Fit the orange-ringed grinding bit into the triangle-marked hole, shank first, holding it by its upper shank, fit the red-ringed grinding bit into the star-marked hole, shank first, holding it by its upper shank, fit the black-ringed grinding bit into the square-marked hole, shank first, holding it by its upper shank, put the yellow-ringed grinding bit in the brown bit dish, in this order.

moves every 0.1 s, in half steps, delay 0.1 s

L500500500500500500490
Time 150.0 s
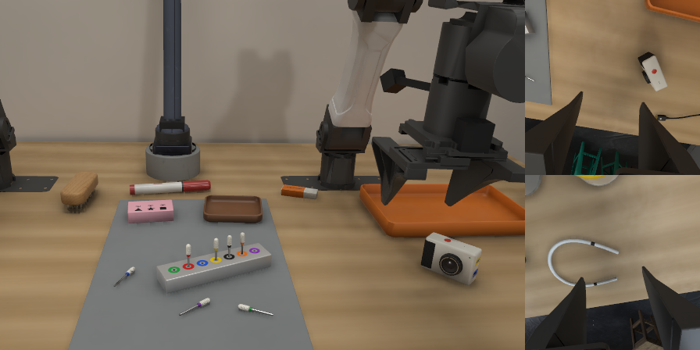C521 R398557365501600500599499512075 L545558383499600499599501513075

L484506501504492506500
L459514502509480513482
L431522504515466520500
L410526503520454527484
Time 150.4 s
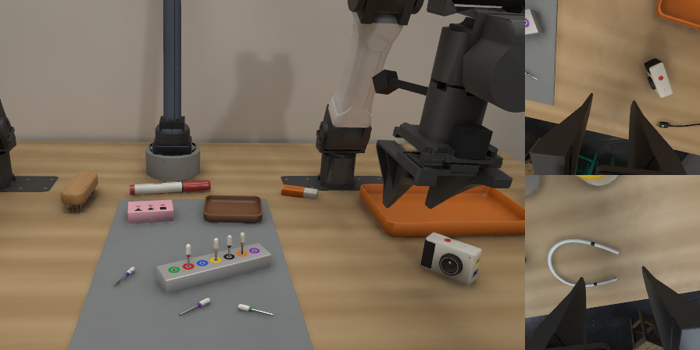C521 R398557365501600500599499512075 L541560383494600503598505520050

L399526502525448530500
L395522500531446528485
L397516501534446525500
L401514503540446524491
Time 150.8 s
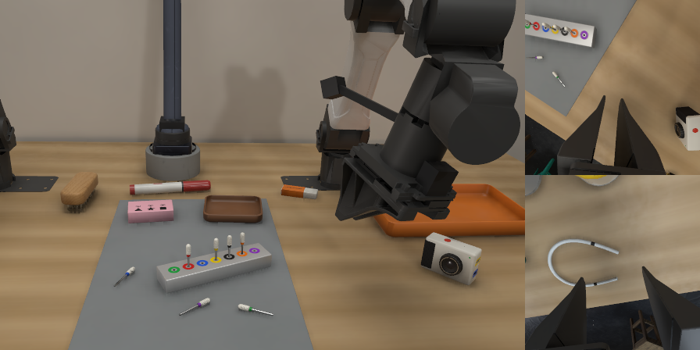C521 R398557365501600500599499512075 L522564383474596513584516552019

L408512502541448522500
L418510500540452517500
L431508500538458514500
L445506500535464510500
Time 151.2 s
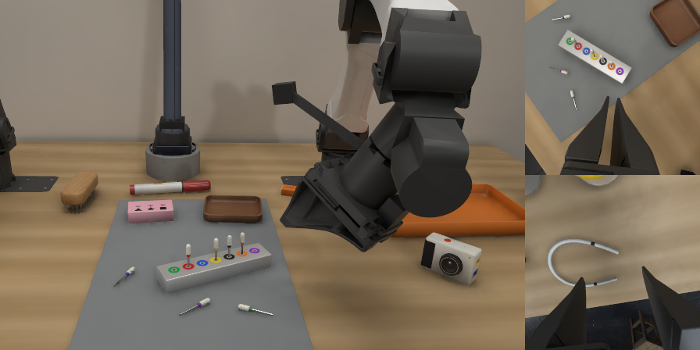C521 R398557365501600500599499512075 L506566383456586524560508579010

L462502501525476508500
L479500501
hold
hold
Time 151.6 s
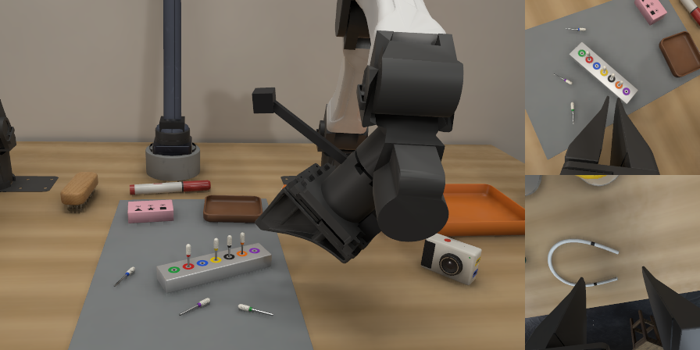C521 R398557365501600500599499512075 L500567383449581529549500587010

L496504503
L491518514500506500500
L485536526498514499500
L482548529499514497500
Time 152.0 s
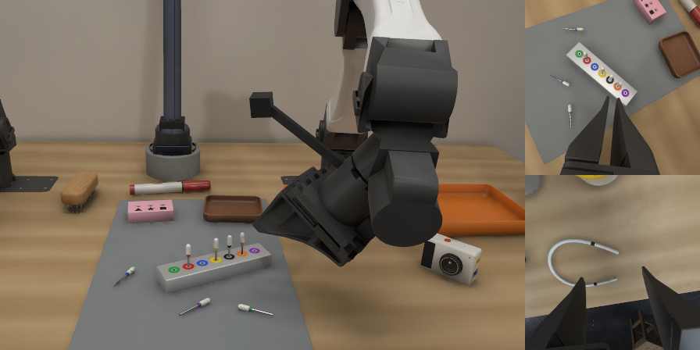C521 R398557365501600500599499512075 L499569385450581530551500586010

L482552524499512497500
L483546516498506499500
L488538512500502500500
L493524505
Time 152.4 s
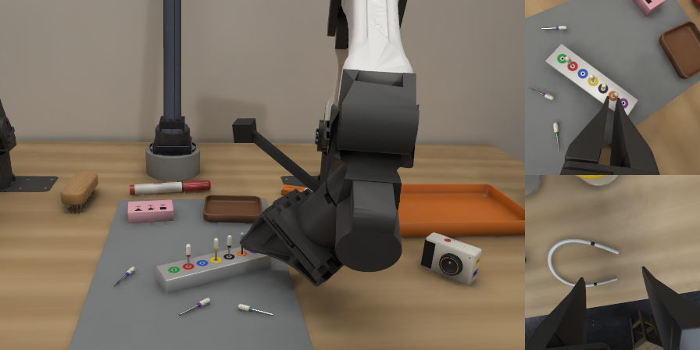C521 R398557365501600500599499512075 L496577389452582533556500583010

hold
hold
L500502500
hold
L500502500
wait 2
L499502502499502502500
L498502504498504504500
L501502503497504505500
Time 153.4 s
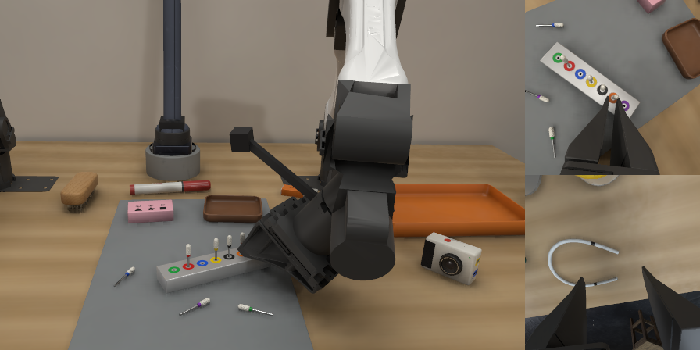C521 R398557365501600500599499512075 L495579389452582533557500582010

hold
hold
L498500499500500500500
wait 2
L501500498501498498500
L502500496502496496500
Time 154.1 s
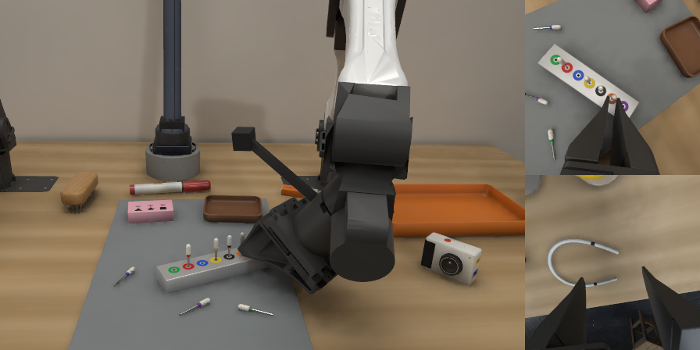C521 R398557365501600500599499512075 L495579390452581533558501581010

L502502496502496496500
hold
hold
hold
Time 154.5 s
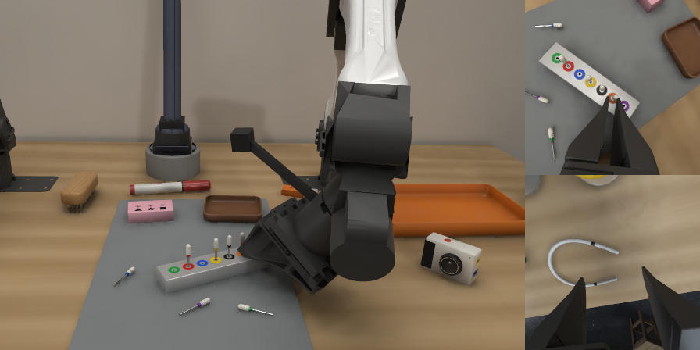C521 R398557365501600500599499512075 L495579389452582533557500582010

hold
L500500500503498499490
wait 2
L501502498500500500500
hold
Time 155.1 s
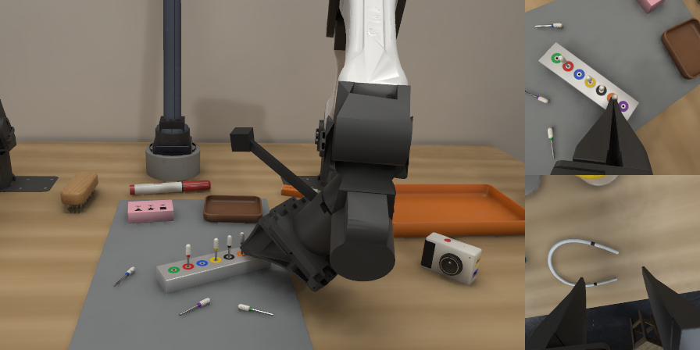C521 R398557365501600500599499512075 L495579389452581533557499582001

hold
hold
hold
hold
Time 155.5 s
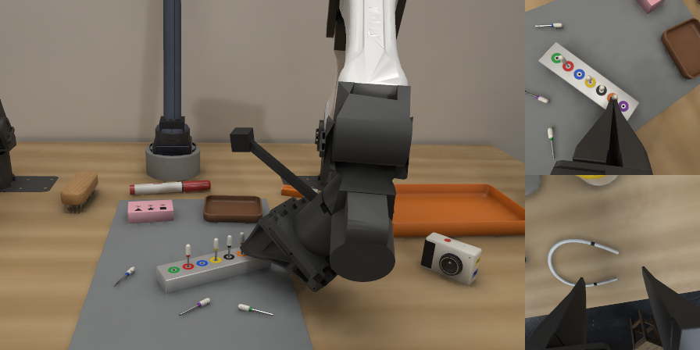C521 R398557365501600500599499512075 L495579389452581533557499582001

hold
hold
hold
hold
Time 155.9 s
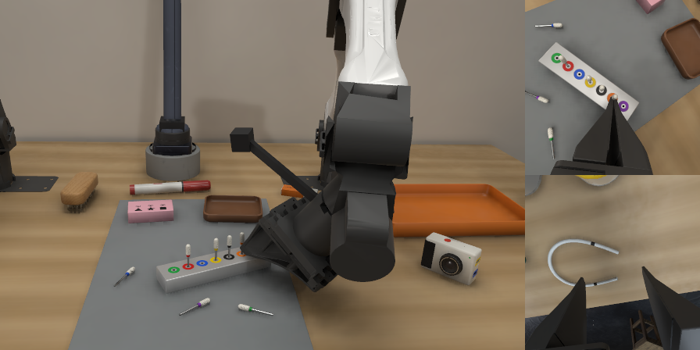C521 R398557365501600500599499512075 L495579389452581533557499582001

hold
hold
hold
hold
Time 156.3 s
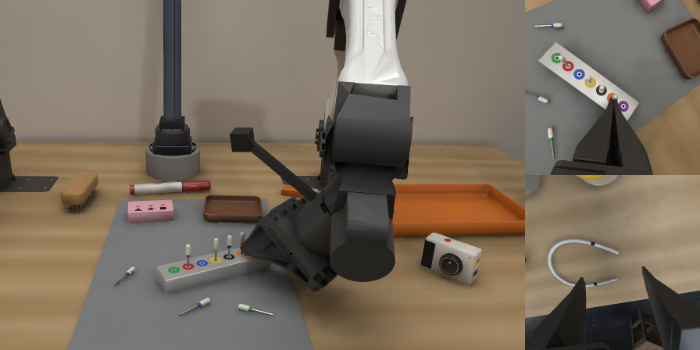C521 R398557365501600500599499512075 L495579389452581533557499582001

hold
hold
L502500501501500503500
L502496501503500504500
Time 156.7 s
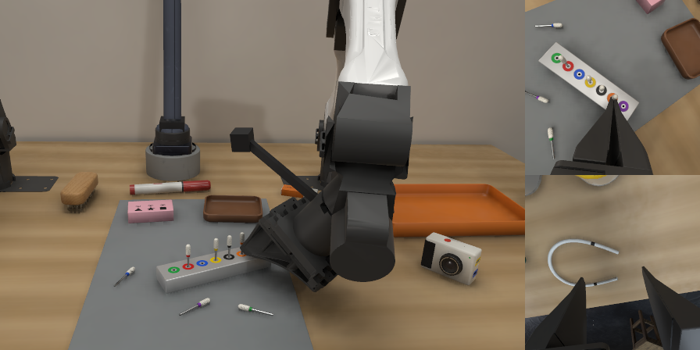C521 R398557365501600500599499512075 L495579389452581533557499583001

L500482500503500504500
L496468503
L478460518501502503500
L458456535502504501500
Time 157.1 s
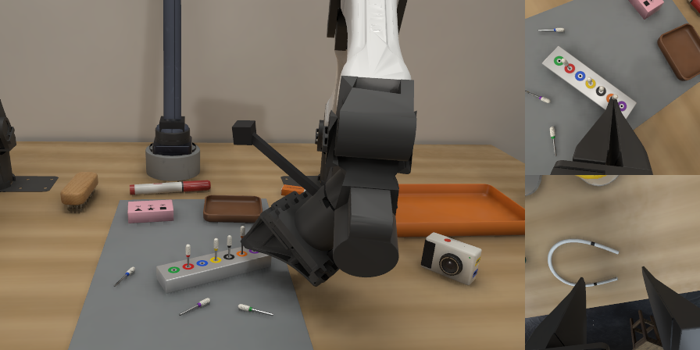C521 R398557365501600500599499512075 L495576390451580534557499582001

L434464550502506501500
L418474558500508500500
L412486566499508502500
L408492571499508502500
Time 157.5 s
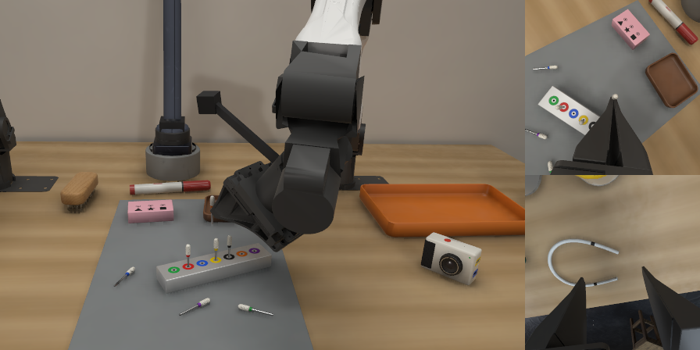C521 R398557365501600500599499512075 L483570399453580537561499580001

L408496571499508502500
L409500569500508500500
L416504564502508501500
L426508556502508501500
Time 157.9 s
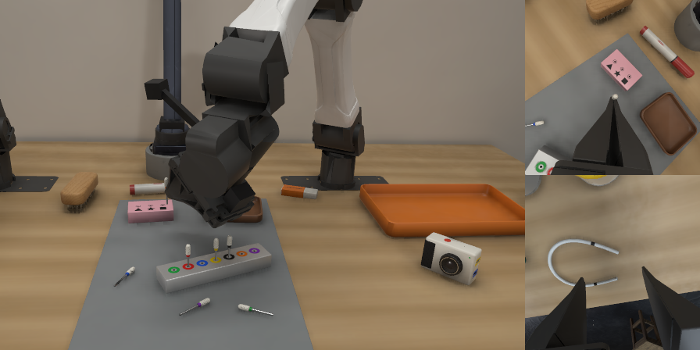C521 R398557365501600500599499512075 L466570412455580539565500576001

L440516546502506501500
L454522535502504501500
L471524524
L488524512
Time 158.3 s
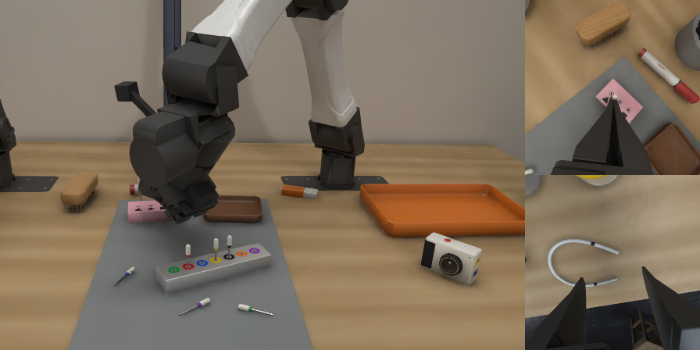C521 R398557365501600500599499512075 L455574420456580541568500573001

L496516505
hold
hold
L499498502502500501500
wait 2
L497498501501502503500
L497496501
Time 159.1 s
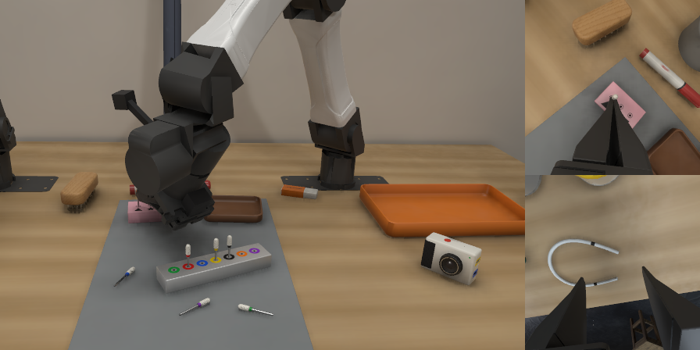C521 R398557365501600500599499512075 L455576421457580541568499573001

L499496502
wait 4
L500498504501502503500
L500498504500504504500
hold
hold
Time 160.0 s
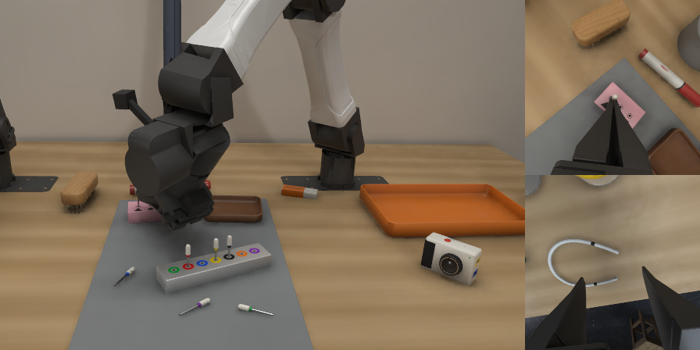C521 R398557365501600500599499512075 L454576421456580542569500572001

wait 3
L498498499503498499500
L499500497504494497500
hold
hold
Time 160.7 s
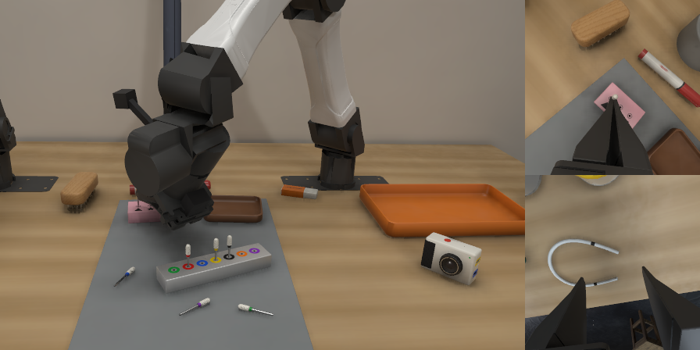C521 R398557365501600500599499512075 L454576421456579542569500572001

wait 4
L500502500
L500504500503500499500
L500504500
hold
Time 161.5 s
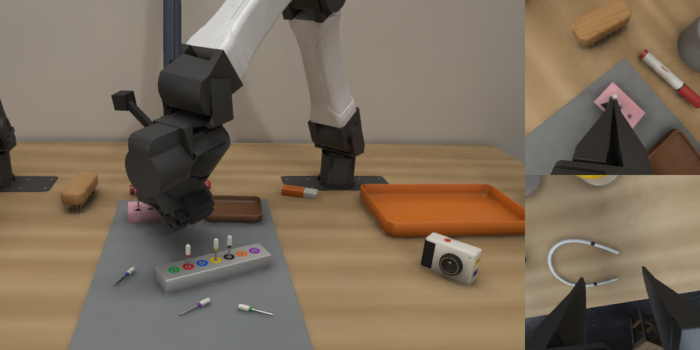C521 R398557365501600500599499512075 L455576421457579543568498573001

hold
L500502500499500502500
L498502499496500505500
L499508502
L499514502
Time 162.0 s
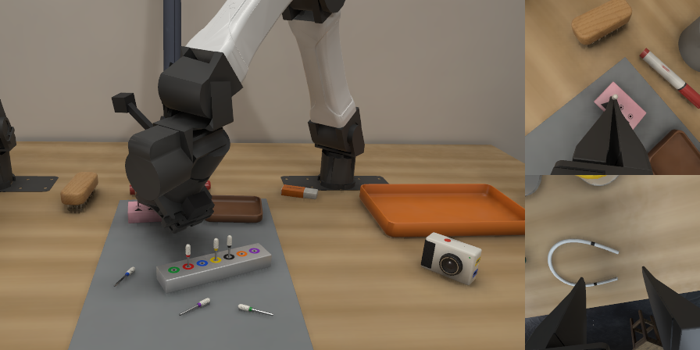C521 R398557365501600500599499512075 L454577421456579542568499573001

L500512500
hold
hold
L500502500502500501510
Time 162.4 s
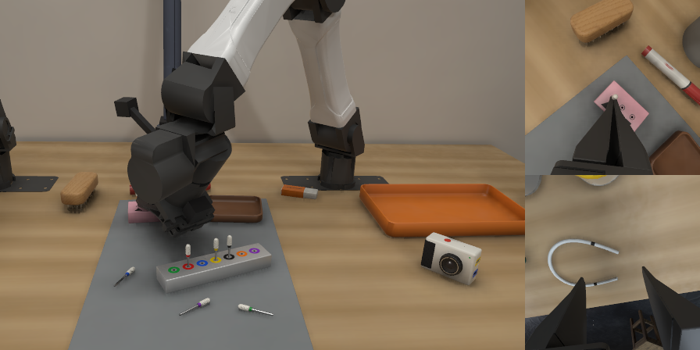C521 R398557365501600500599499512075 L454579421455579541568501573001

L500502500500500500508
L500502500500500500500
hold
hold
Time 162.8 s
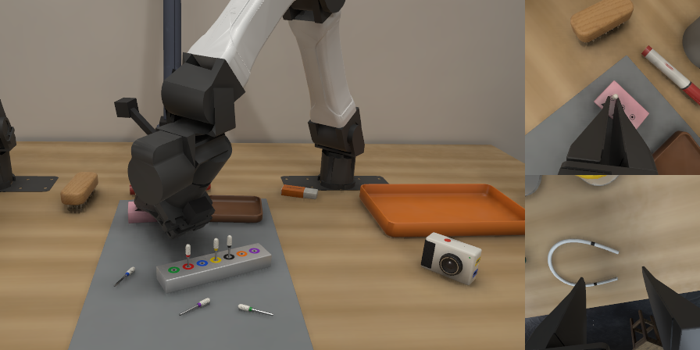C521 R398557365501600500599499512075 L454579421455579541568501573008

hold
L509482491
L521464479498500499500
L532452462498498499500
L540452446498496499505
L548458428498494499500
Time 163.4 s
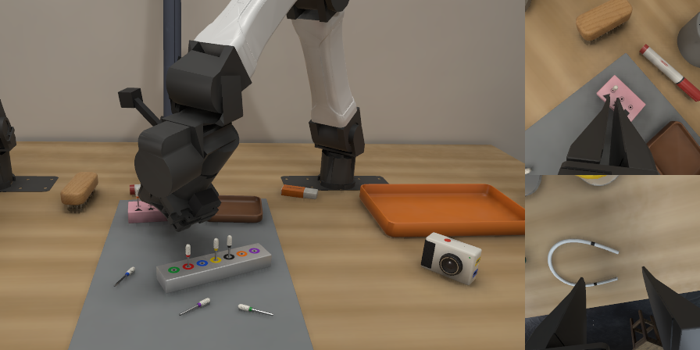C521 R398557365501600500599499512075 L458574418455579541568500574008

L554470415499492497500
L559484411499490497500
L560494407499490497500
L561502412499492497497
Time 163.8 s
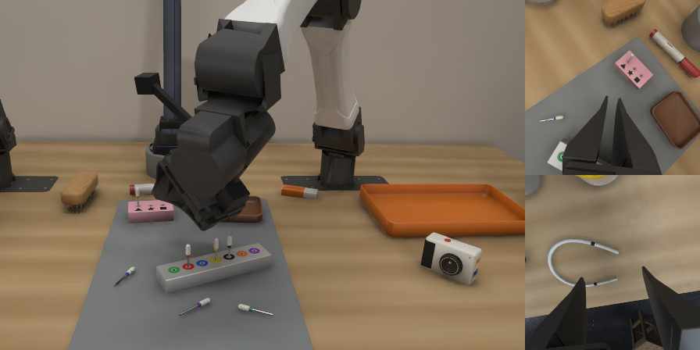C521 R398557365501600500599499512075 L467567402453580538563500577013

L559508415500492496500
L553510428500492496500
L546512438499494497500
L534516452499496497500
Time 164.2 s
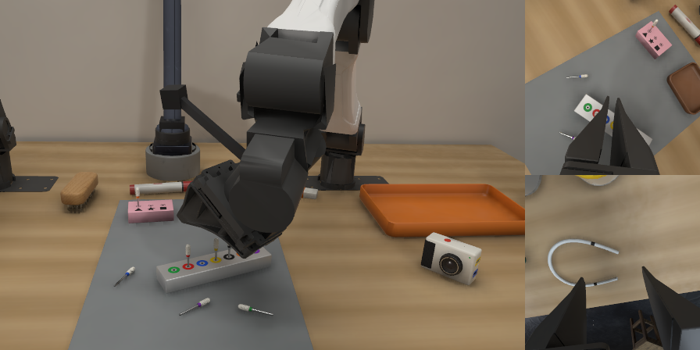C521 R398557365501600500599499512075 L477568386453581534559500581010

L526518464501498498500
L516512481501498498500
L508506493
hold
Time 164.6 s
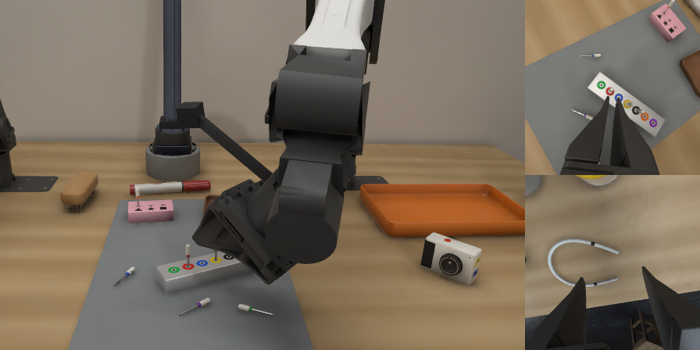C521 R398557365501600500599499512075 L482570379452582533556500583010

L502504501
hold
L501506503
L492518503500502500500
L484530506
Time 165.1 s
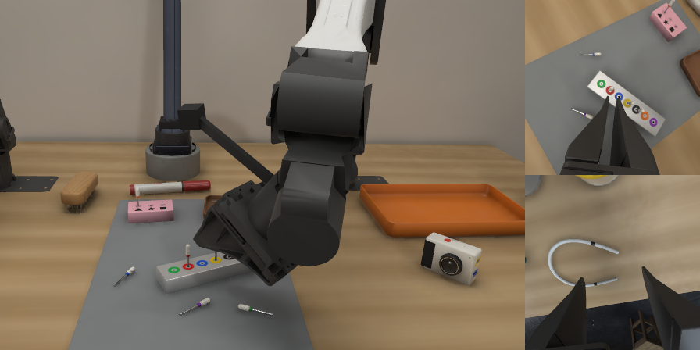C521 R398557365501600500599499512075 L482571379452581533556500583010

L483538507
L485538508502500501500
L488532506
L491524505
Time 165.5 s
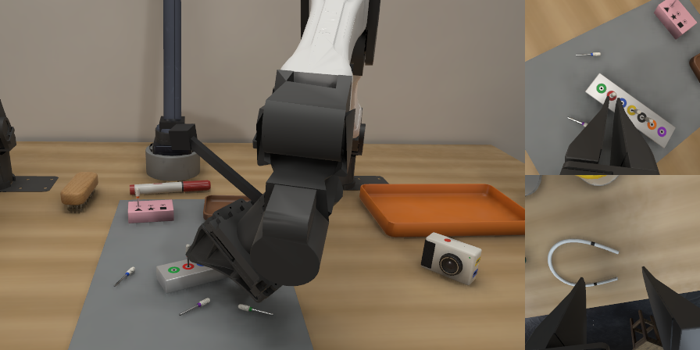C521 R398557365501600500599499512075 L480577380453581533557500582010

L494514504
L496506500
hold
L499500497
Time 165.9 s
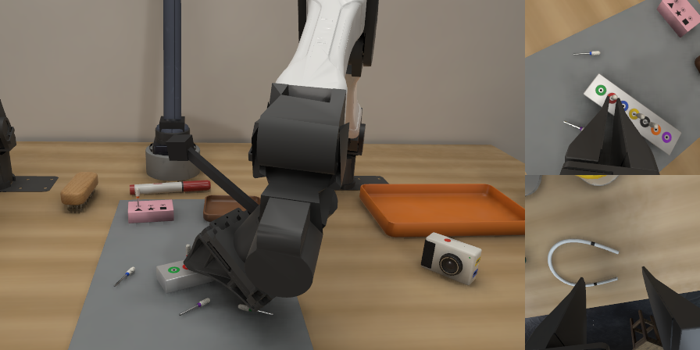C521 R398557365501600500599499512075 L479579381453581533557500582010

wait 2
L498498499499500502500
L498496499496502503500
hold
L498496499
hold
L498498499500500500500
hold
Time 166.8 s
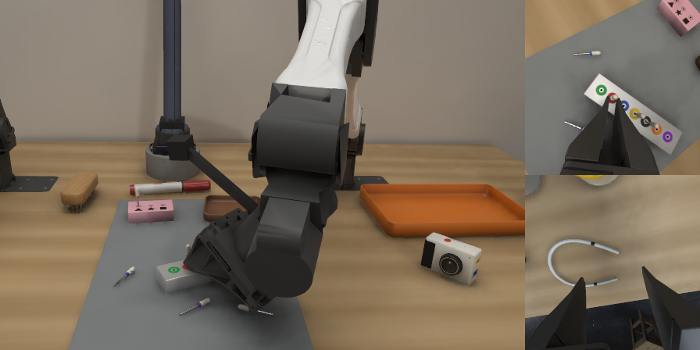C521 R398557365501600500599499512075 L479579380452582533558501582010

hold
L500498500
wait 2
L499500502499502502500
L499500502500502504500
hold
